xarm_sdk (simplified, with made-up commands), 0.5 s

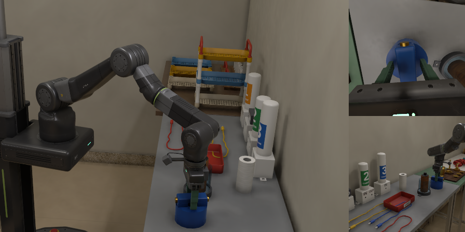R 688 -325 915, 0 0 -100, -37 93 0, 62. Camera 899 -1628 1743, -20 90 -38, 97 24 6
arm.set_servo_cartesian([687.8, -324.6, 915.2, 179.9, 0.1, -158.0])
arm.set_gripper_position(476)

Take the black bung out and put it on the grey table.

arm.set_servo_cartesian([687.7, -322.0, 950.8, 180.8, 1.7, -159.0])
arm.set_gripper_position(414)
